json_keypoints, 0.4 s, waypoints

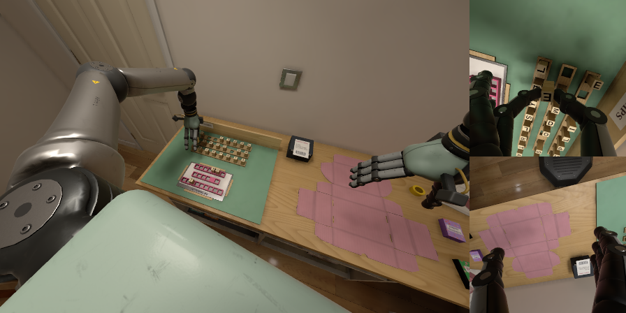R 436 -212 373, 0 0 -100, 0 100 0, 126, tips 0 -75 145, 23 74 147, 0 74 147, -23 74 147. L 547 497 103, -8 -2 -100, 94 33 -8, 13, tips 0 16 145, 23 -84 143, 0 -15 146, -23 -86 141. Base. Head 28 53. Camera 122 36 712, 53 28 -80, 47 -88 0
{"right": {"points": [437.0, -212.3, 493.4, 436.4, -285.3, 373.4, 436.5, -139.2, 373.4], "thumb": [0.0, -75.3, 145.1], "index": [23.0, 73.6, 146.7], "middle": [0.0, 73.6, 146.7], "ring": [-23.0, 73.6, 146.7]}, "left": {"points": [556.1, 499.3, 222.2, 562.0, 502.6, 101.2, 531.1, 491.6, 103.9], "thumb": [0.0, 16.0, 144.9], "index": [23.0, -83.6, 142.7], "middle": [0.0, -14.7, 146.2], "ring": [-23.0, -85.8, 141.1]}, "base": [0.0, 0.0, 0.000], "head": [0.488, 0.919]}

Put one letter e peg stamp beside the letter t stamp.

{"right": {"points": [436.2, -211.3, 495.8, 435.8, -284.3, 375.7, 435.9, -138.2, 375.8]}, "left": {"points": [465.3, 434.7, 231.9, 465.8, 435.8, 111.4, 453.9, 419.3, 113.0], "thumb": [0.0, 7.9, 141.5], "index": [23.0, -78.4, 144.6], "middle": [0.0, -2.1, 140.9], "ring": [-23.0, -78.8, 145.1]}, "base": [0.0, 0.1, 0.000]}
